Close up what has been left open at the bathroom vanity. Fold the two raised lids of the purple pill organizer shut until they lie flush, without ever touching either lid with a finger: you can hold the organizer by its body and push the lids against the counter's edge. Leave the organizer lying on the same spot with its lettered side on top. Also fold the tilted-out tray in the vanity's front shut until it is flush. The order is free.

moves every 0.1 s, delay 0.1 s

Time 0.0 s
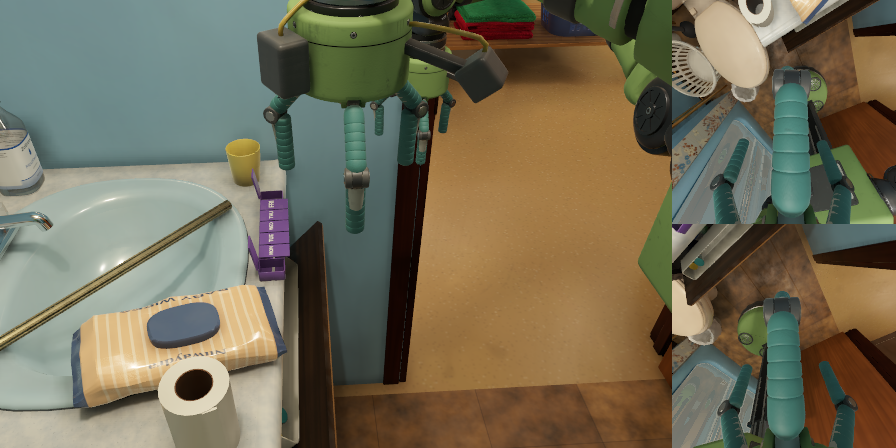C538 R529607440500600500495500600102e593551468 L502560345500600500494500600102e553521300

hold
R499503500499503501500
R498509499497507503500
R496514499495512504500
R492517500493516506500
R488518501492519507500
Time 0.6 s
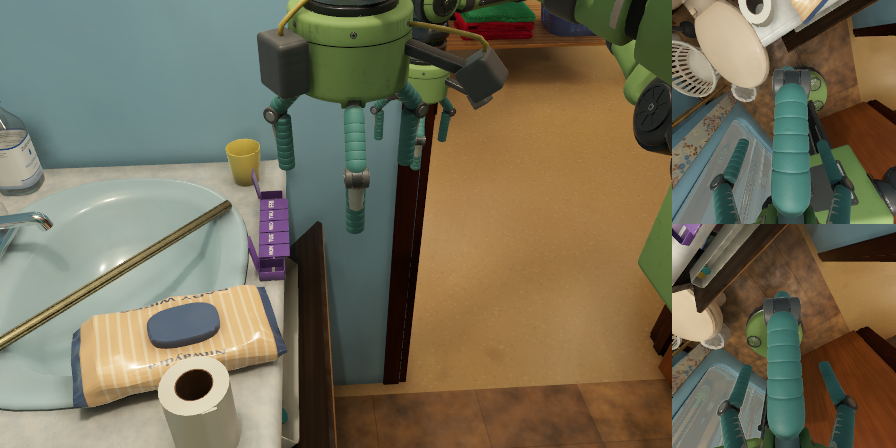C538 R528611440495600495507505600102e595554469 L502560345500600500494500600102e553521300

R484518500492520507492
R480516500492520507500
R476515500492519507485
R472514501492519507500
R470513501493520507493
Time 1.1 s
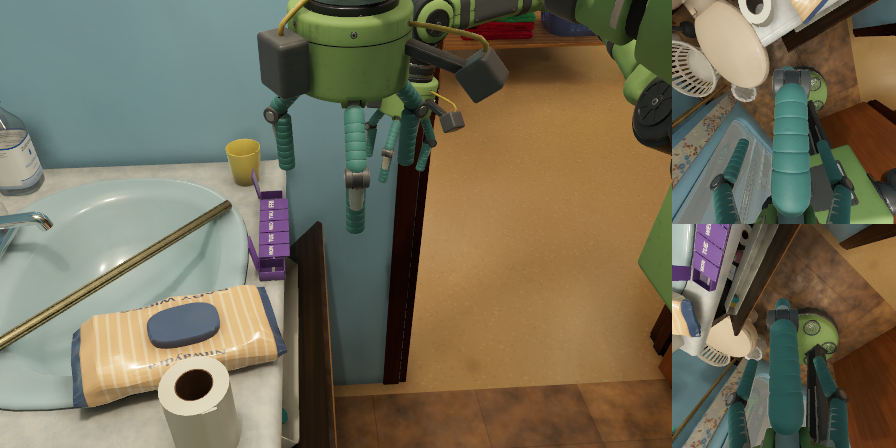C538 R518619440481597486536520591087e595559470 L502560345500600500494500600102e553521300

R467511501493520508500
R466510501492520508493
R464509501492519508500
R463509501492519508492
R462509501492520507500
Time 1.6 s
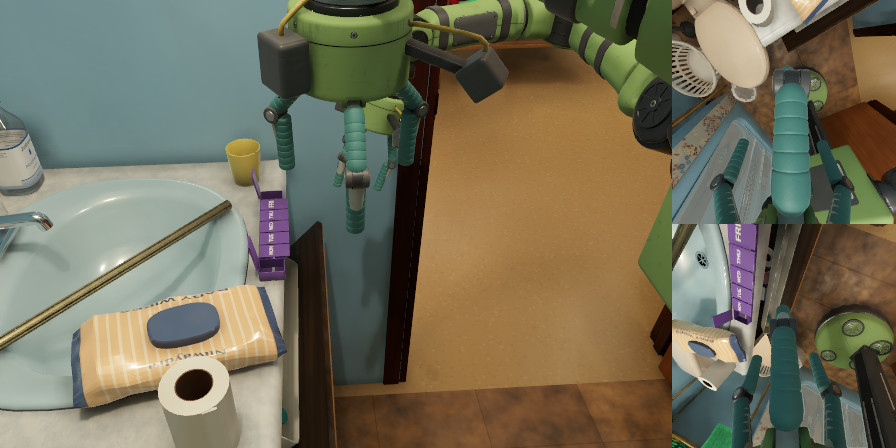C538 R502623440465592482559536572066e589573471 L502560345500600500494500600102e553521300

R461508501492520507493
R461507501493520507500
R462507501493520508493
R463508501493520508500
R463508502492520508497
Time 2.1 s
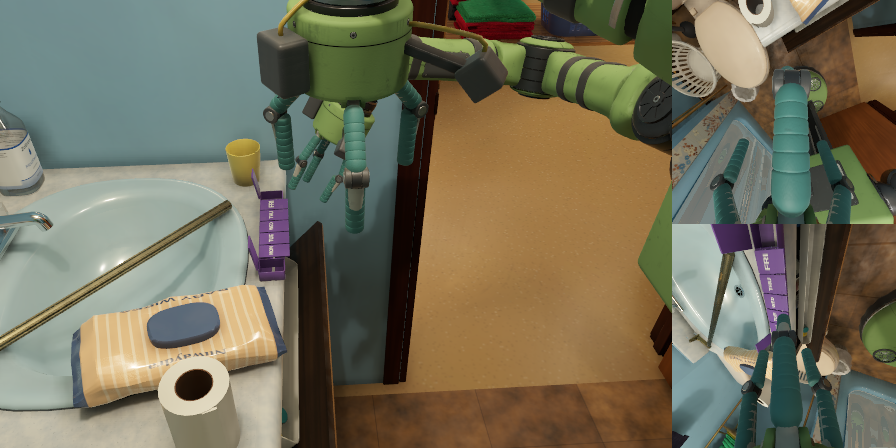C538 R485627441450585485573551545052e580591467 L502560345500600500494500600102e553521300

R465508502492519508500
R467509501492519508500
R470509501493519507500
R473509501493519507500
R476510501494516506500
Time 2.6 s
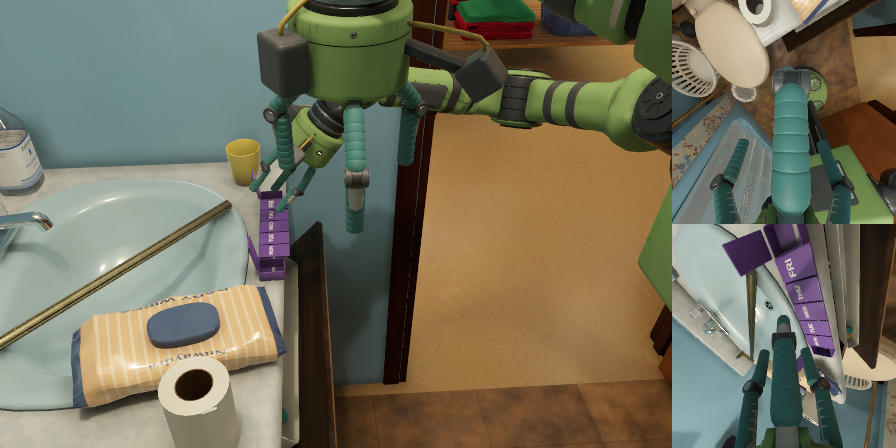C538 R470631442437577492576563515049e573601460 L502560345500600500494500600102e553521300

R479512500496512505500
R484510500498507503500
hold
hold
hold
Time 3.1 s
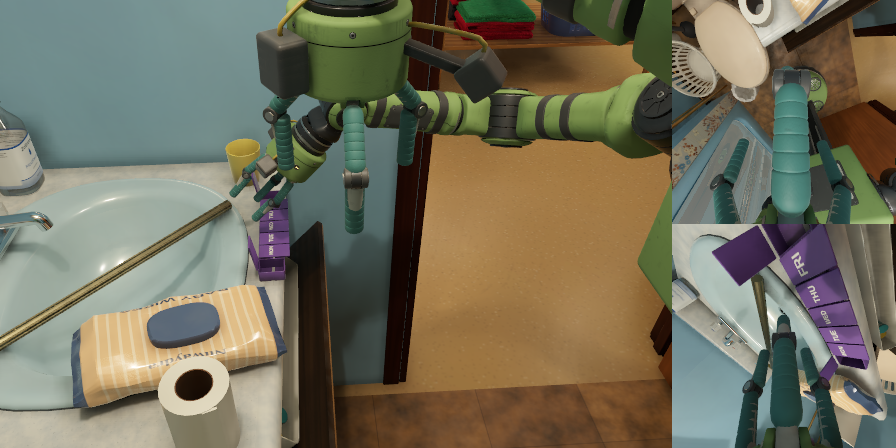C538 R464635442433574497574567504049e569606457 L502561345500600500494500600102e553521300

R500500499
R495506499
R490512498
R488518498
R489521498
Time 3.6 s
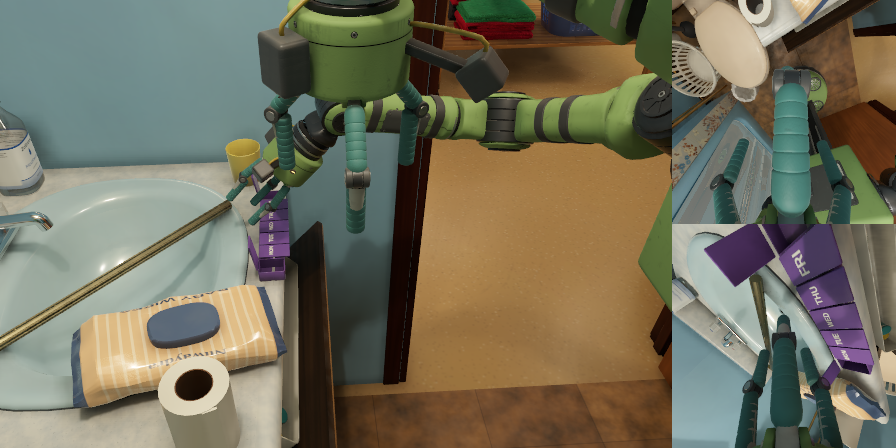C538 R461638441433574496574567504049e567608454 L502560345500600500494500600102e553521300

R494521498500499500500
R499517499
R506511500
R510505500
R510500501
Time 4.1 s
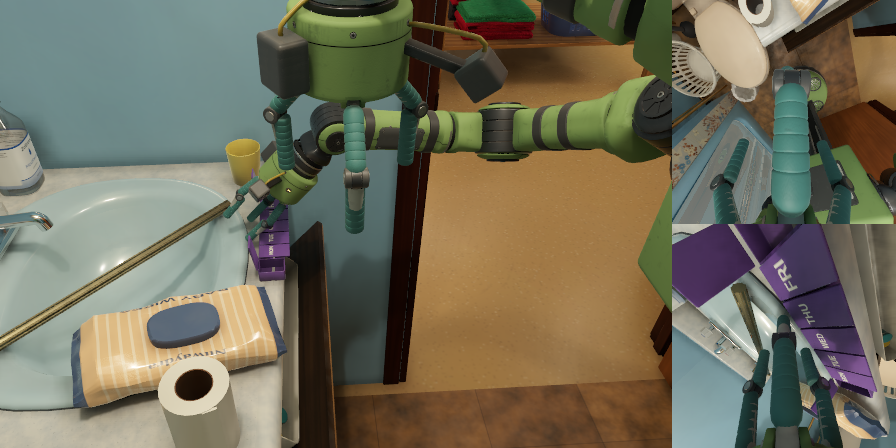C538 R461645441433574496574567505049e568610453 L502560345500600500494500600102e553521300

R509500501
R507500500
R505500501
R502497500
R499492500
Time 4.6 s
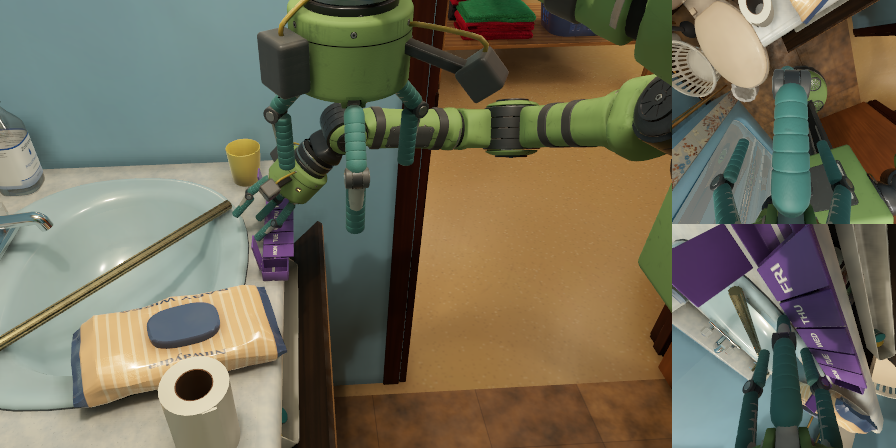C538 R464644441433574496574567505049e571610455 L502560345500600500494500600102e553521300

R498486500
R501482501
R512483504500500502500
R524488507499501504500e529484521
R531495511499501508500e541475528
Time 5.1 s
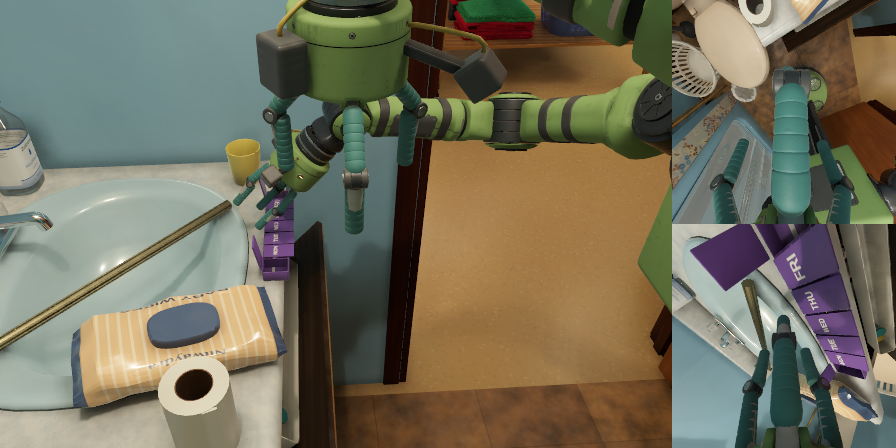C538 R467638442432573496573569504049e575606459 L502561345500600500494500600102e553521300

R531498512499500511500
R529501513499500513500
R525504512499499513500
R522507511499499512500
R521510511499499512500e534506501
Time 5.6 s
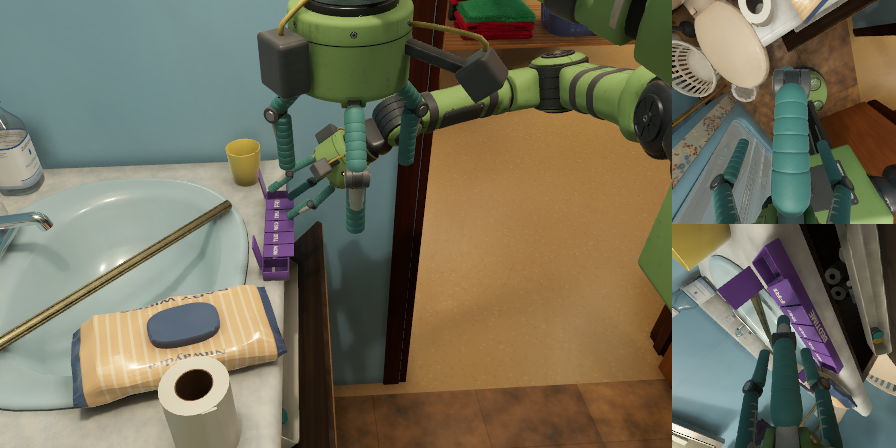C538 R480638448419558495558581503049e593594468 L502560345500600500494500600102e553521300

R521513514499500513500e538525493
R522519520499500516500e542537486
R520523523500501519500e538540481
R514526522500501521500e528541478
R506525516499500521500e514540477
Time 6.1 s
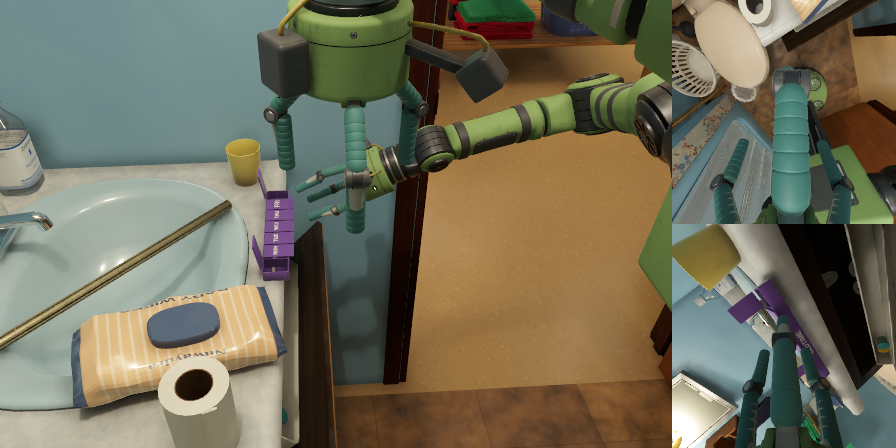C538 R489646456406535494535594502049e610608463 L502560345500600500494500600102e553521300

R498522510498500520500e501538477
R492516506499500519500
R488510503499501517500
R488505501500500513500
hold
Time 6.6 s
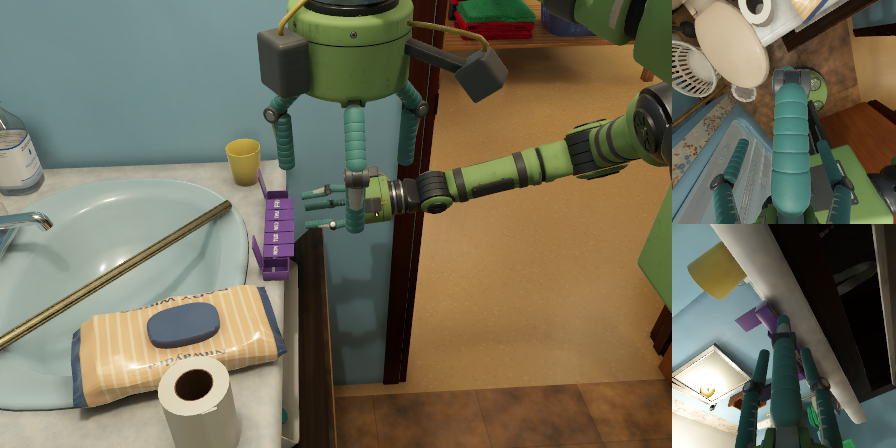C538 R486653459400507494507600500049e607622454 L502560345500600500494500600102e553521300

R497500500500500502500
hold
R500500500
hold
R498500500
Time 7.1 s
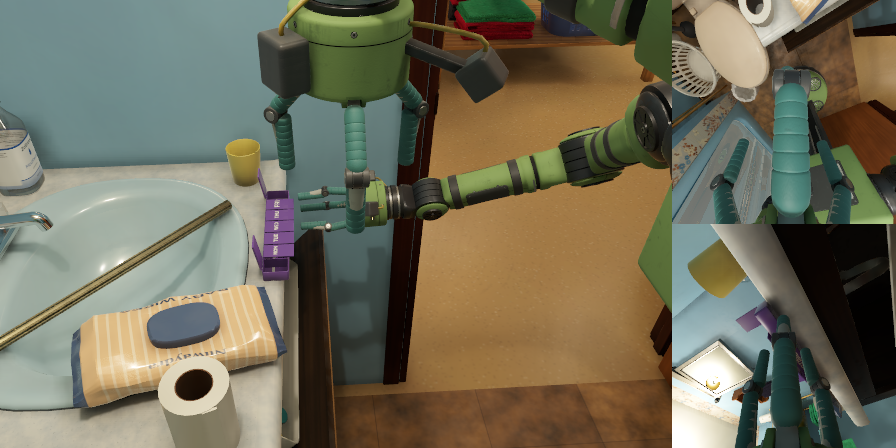C538 R485653459400505494505600500049e606623453 L502560345500600500494500600102e553521300

R493500499
R488500499500501500500
R485500499
R486500499
R488500499500501500500
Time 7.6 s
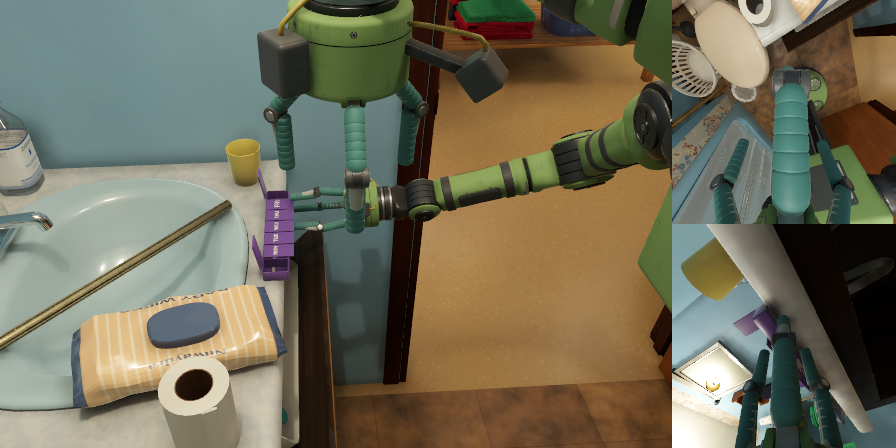C538 R480653459400505495505600500049e601624452 L502560345500600500494500600102e553521300

R491500499
hold
hold
hold
R500500500500500500460
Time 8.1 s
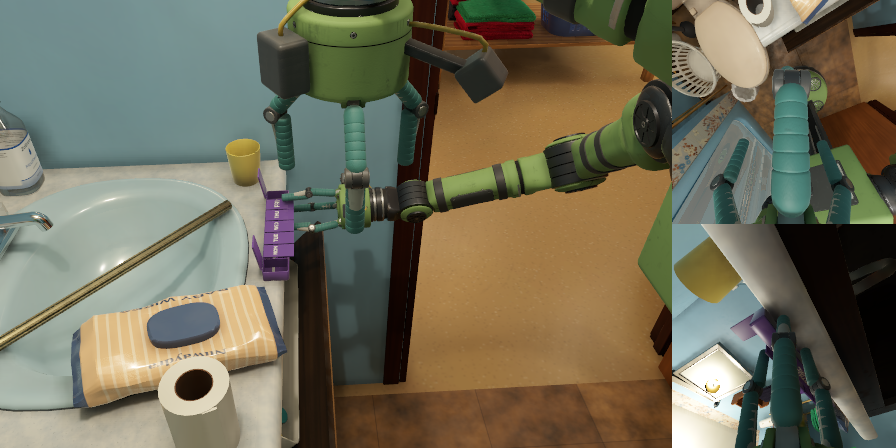C538 R478653458400505495505600500049e599625452 L502560345500600500494500600102e553521300

R500500500500500500460
R500500500500500500460
R500501500500500499464
hold
hold
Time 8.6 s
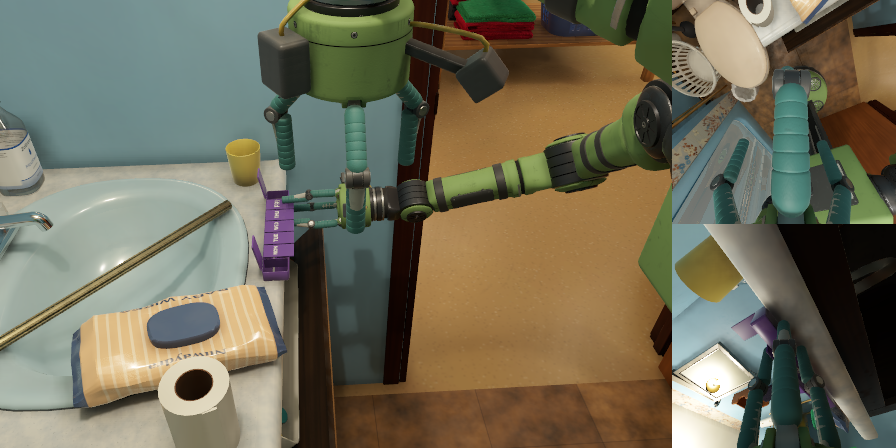C538 R478653458400505495505600500035e599624452 L502560345500600500494500600102e553521300

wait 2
R510496498500497499500
R521491495500494498500
R531490489501488497500
R533493484502483496500
R534501479503479495500
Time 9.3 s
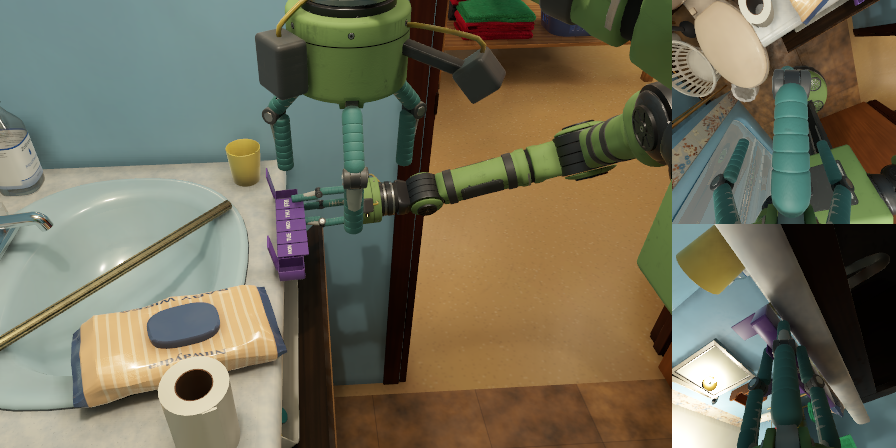C538 R486651456401508486508600502035e606615459 L502560345500600500494500600102e553521300

R533509476503478495500
R529518474503477495500
R525524475502477495500
R518528477502477494500
R512532479503478494500
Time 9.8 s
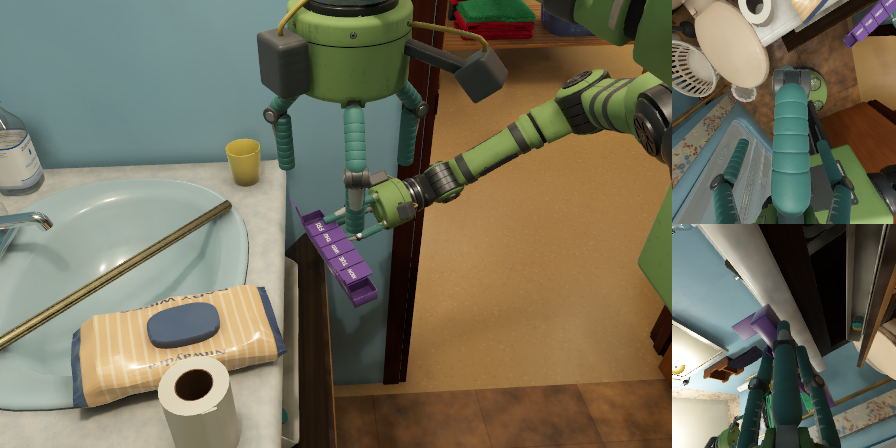C538 R499657445413517454514598510035e601603466 L502560345500600500494500600102e553521300

R504533482503478494500
R499533485503479494500
R494527489503481495500
R493520493502484495500
R494511496501490497500
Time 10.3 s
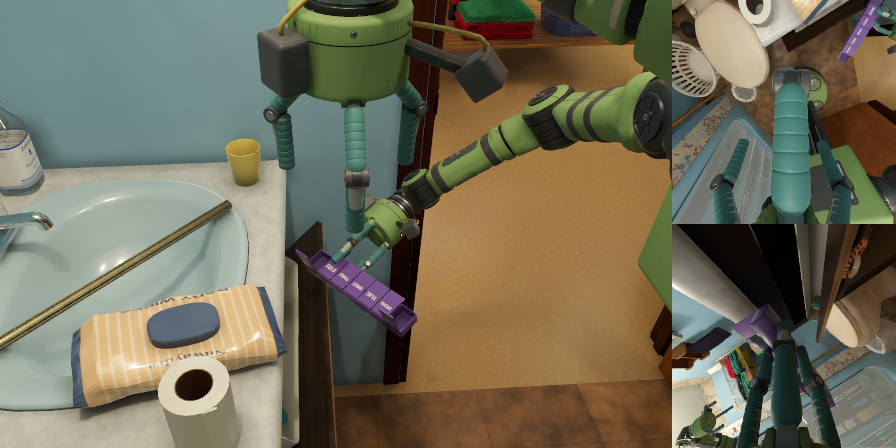C538 R500671438435527429517596520035e586612460 L502560345500600500494500600102e553521300

hold
hold
hold
hold
R494500495
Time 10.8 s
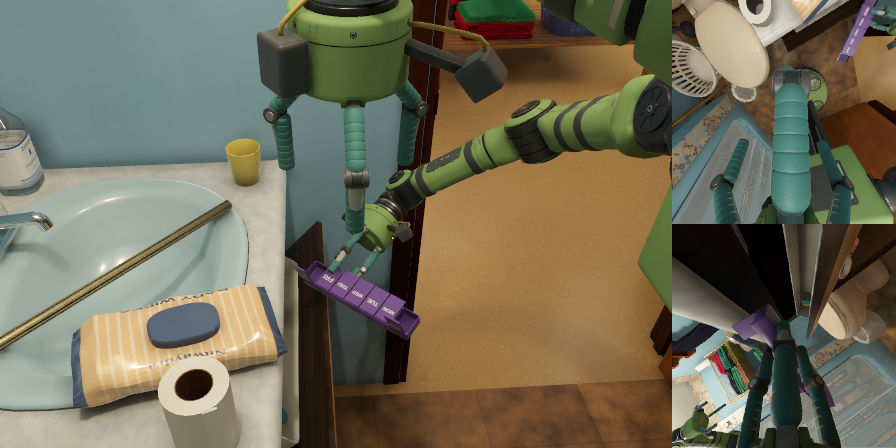C538 R499673437440529426518596522035e583613458 L502560345500600500494500600102e553521300

R489500488499500501500
R484500481500500501500
R483500479501500500500
R483499479506500496500
R484499480510500492500
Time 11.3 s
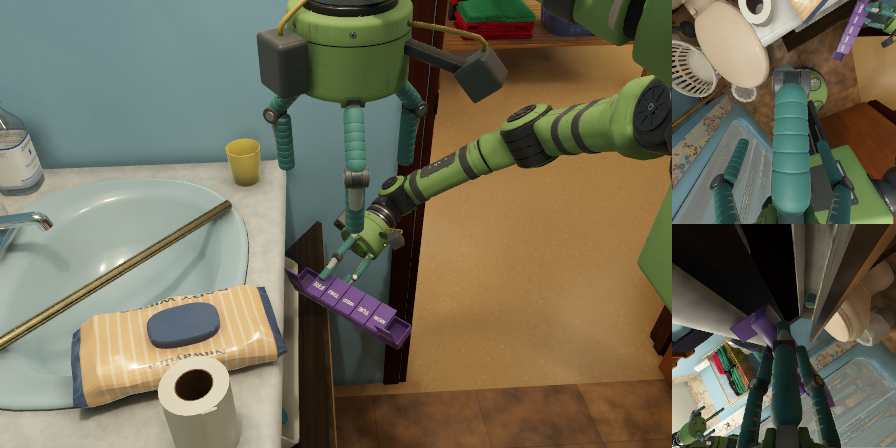C538 R493674431440529426518596523035e580614457 L502560345500600500494500600102e553521300

R485497482514500489500
R487498483514500488500
R487497484512500490500
R486498483509500493500
R487499484505500496500
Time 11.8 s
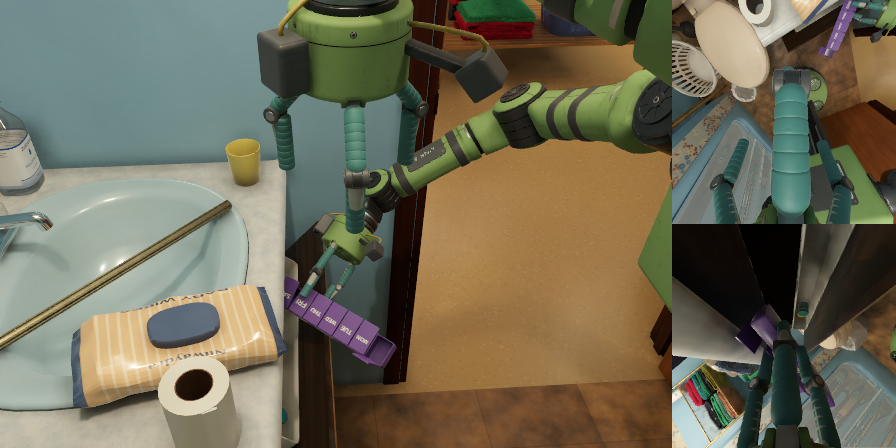C538 R487673422446552434532585541035e576605460 L502560345500600500494500600102e553521300

R489499487
R494497492
R497495496
R500493499
R500492500
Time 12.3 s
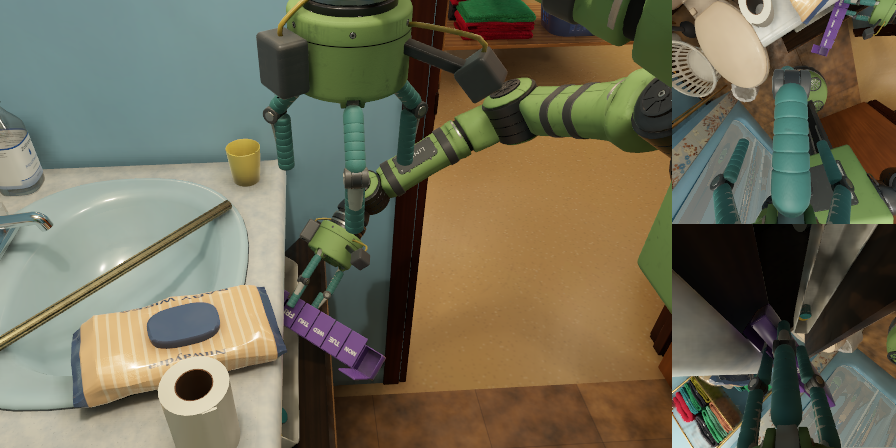C538 R483672418447556436534583544035e572603459 L502561345500600500494500600102e553521300

R500491500
R499489500
R499487501
R499486501
R500487501
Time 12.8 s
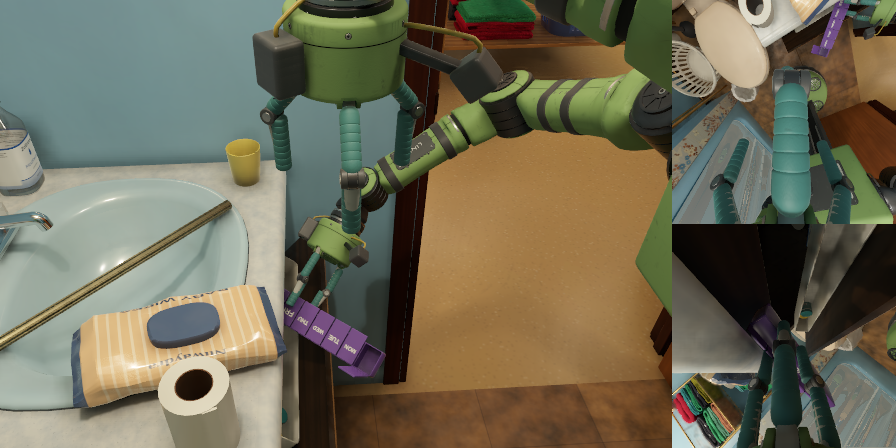C538 R483671418449557435536582544035e572601460 L501561345500600500494500600102e553521300

hold
hold
R500488501
hold
hold
R500493501e501497501
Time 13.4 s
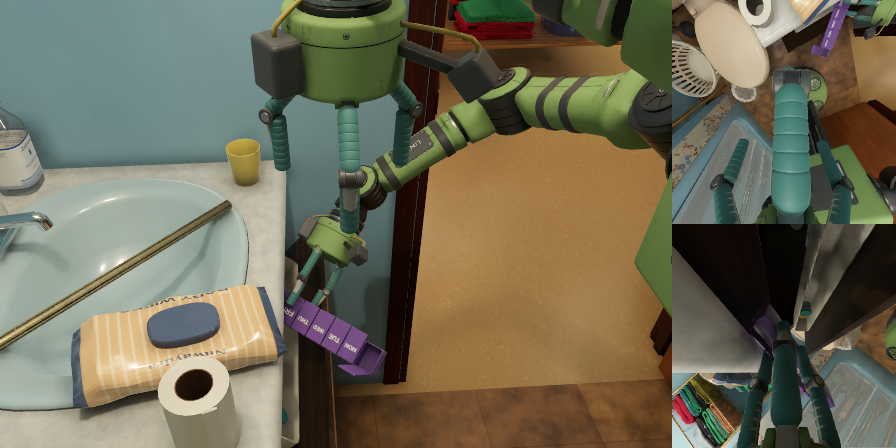C538 R483671418450557435536582544035e571600460 L501561346500600500494500600102e553521300

R501498501
R502503501
R507507502
R519509504500501501500
R531508508499502500500
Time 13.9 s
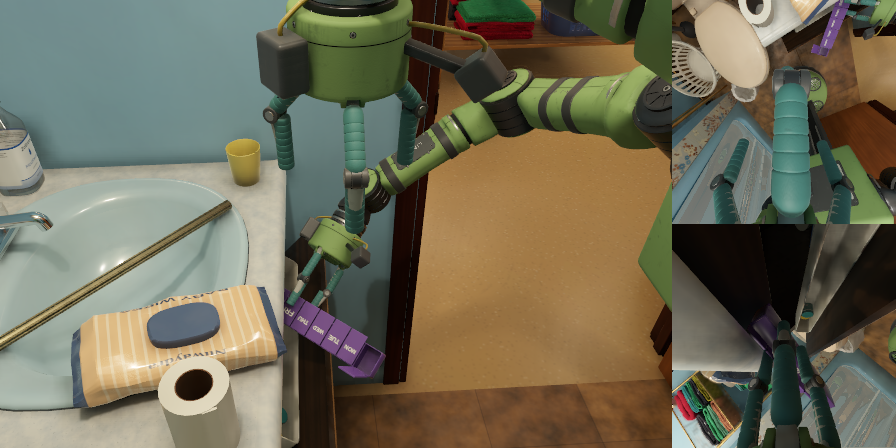C538 R485672418447555436533583544035e573601460 L502560345500600500494500600102e553520300

R532502513497506504500
R528495518496511507500
R522489524495515509500
R515483530494517510500
R507477535494518511500e530492508
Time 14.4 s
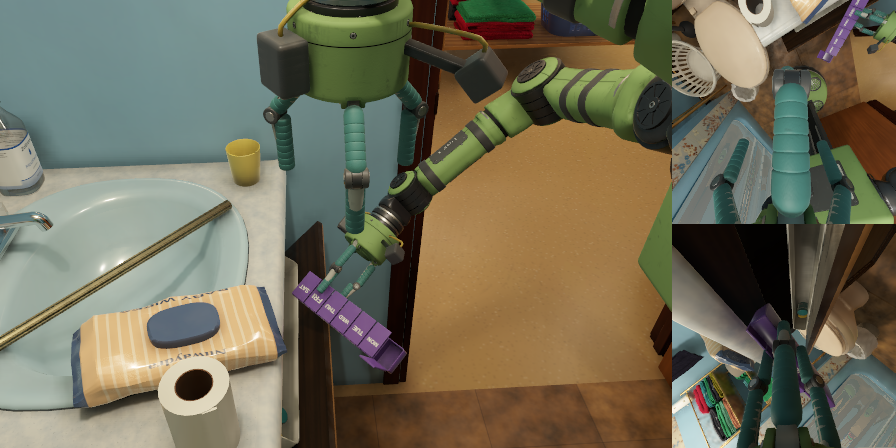C538 R497670427431545444531589533035e589598466 L502561345500600500494500600102e553521300

R501473538494518512500e526493506
R494470539494518512500e522496504
R488469540494519512500
R481469539494519512500
R477472537494519512500
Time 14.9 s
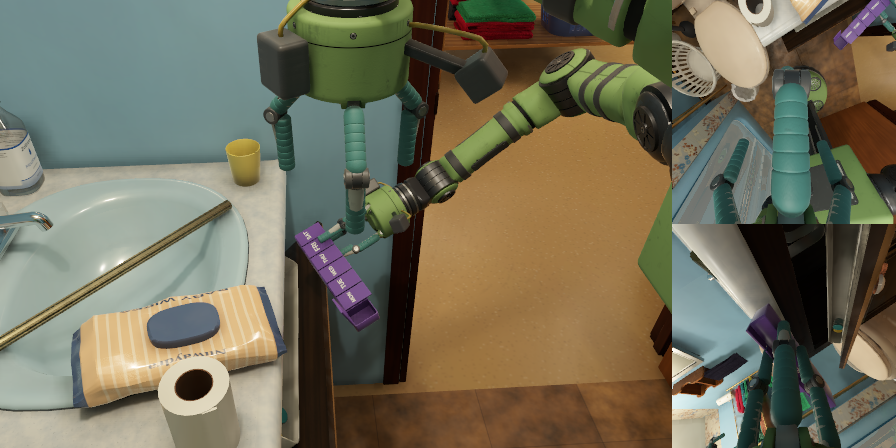C538 R494657445411526464521596517035e599597468 L502561345500600500494500600102e553521300

R474477533493519512500
R474482529493519512500
R474488523494518511500
R477494517495516510500
R480503511496511507500
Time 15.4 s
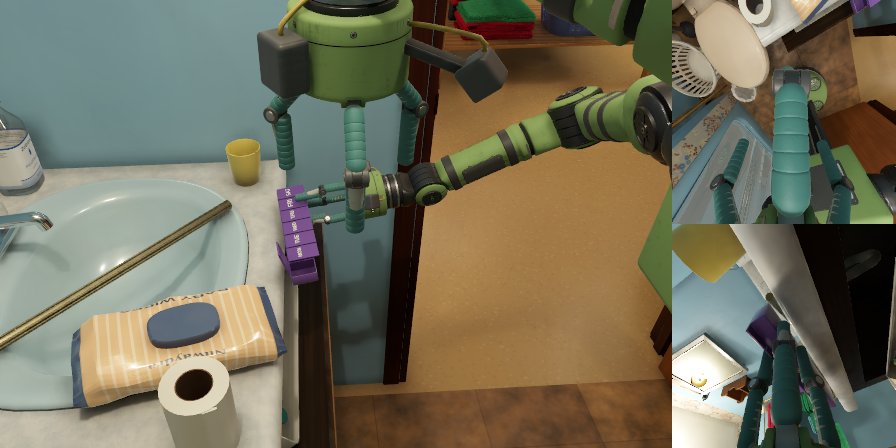C538 R482649458401507489507600504035e601613460 L502560345500600500494500600102e553521300

R483510506497507504500
R488510503
R494508500499501501500
R499504499
R499504499
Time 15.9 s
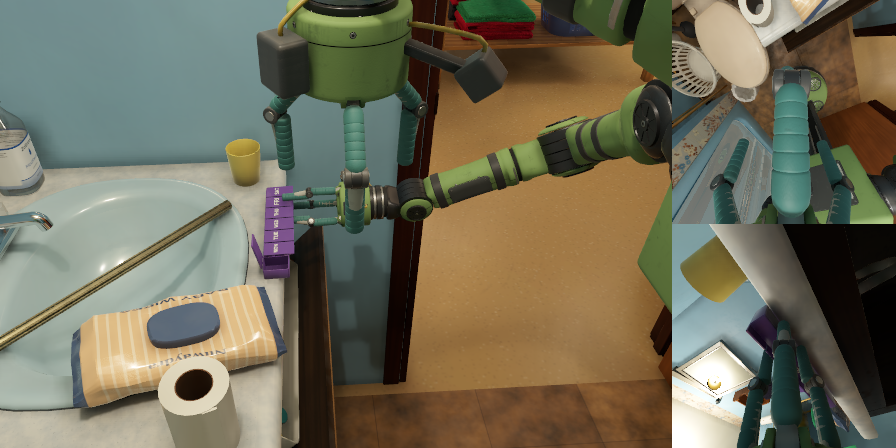C538 R478652459400502495502600500035e597619456 L502560345500600500494500600102e553521300

hold
hold
hold
R499502500502500499514
hold
hold
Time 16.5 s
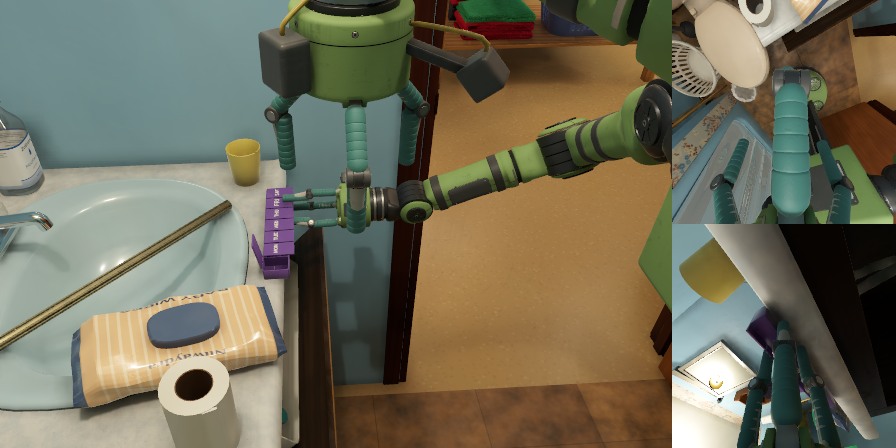C538 R478653459400503495503600501047e597620456 L502560345500600500494500600102e553521300

R500499500500500500500
R506499499
R517500497
R526501489
R528501475
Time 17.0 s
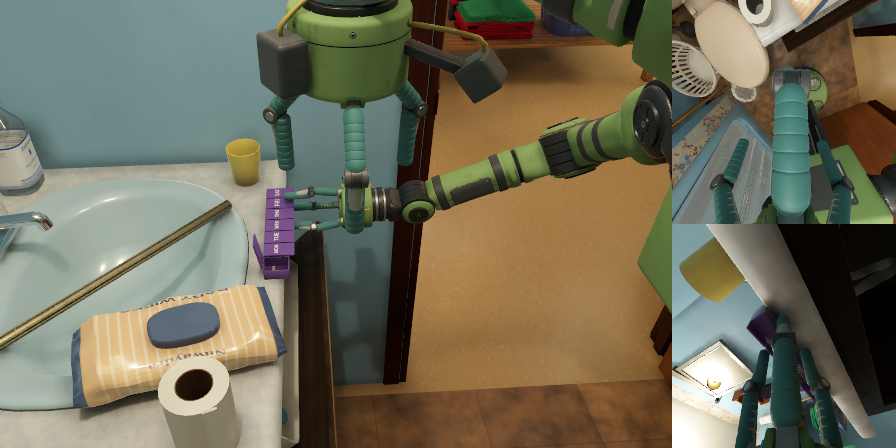C538 R481653459400503495503600501049e602620456 L502561345500600500494500600102e553521300

R523499462500500499500
R516499453
R509499449500499499500
R504500448499499499500
R498500452
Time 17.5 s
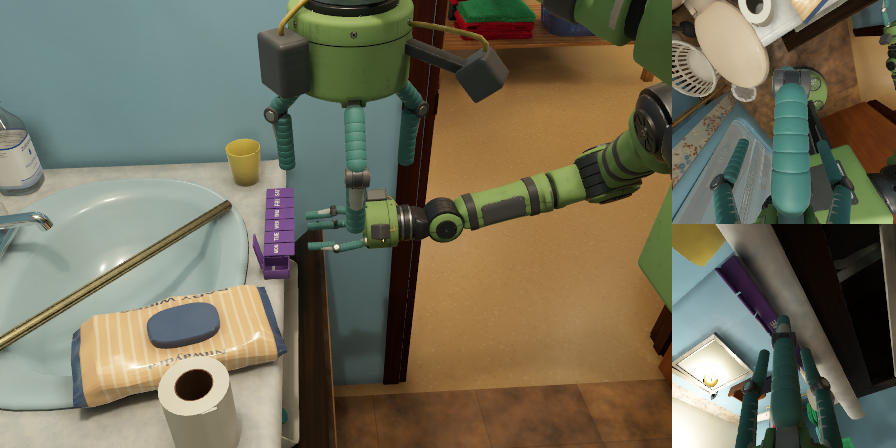C538 R489653440400505495505600501049e614632442 L502560345500600500494500600102e553521300

R493499459
R491499470
R494500484
hold
hold
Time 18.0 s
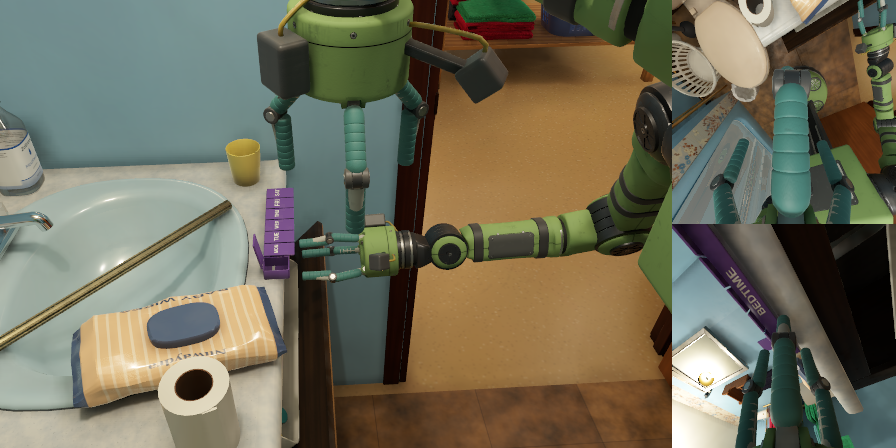C538 R487653426400505495505600500049e613640429 L502561345500600500494500600102e553521300

hold
R500500500
hold
R500500500
hold
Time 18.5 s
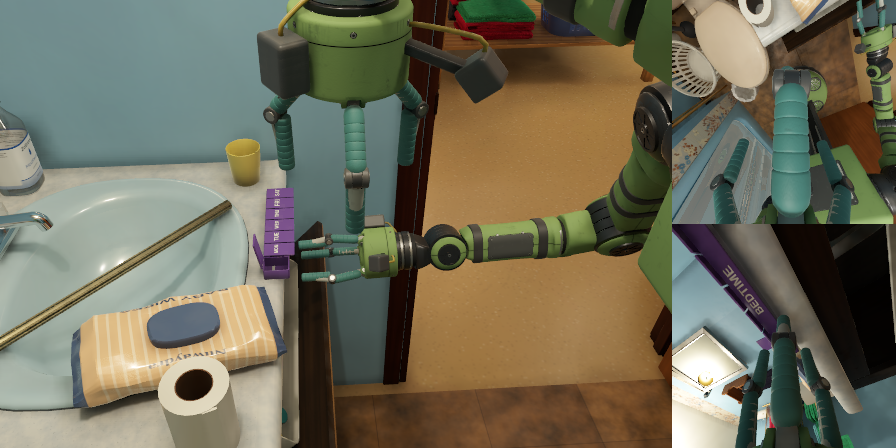C538 R487653426400505494505600500049e613640430 L502560345500600500494500600102e553521300

hold
hold
hold
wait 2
Re500498503
Re499494511
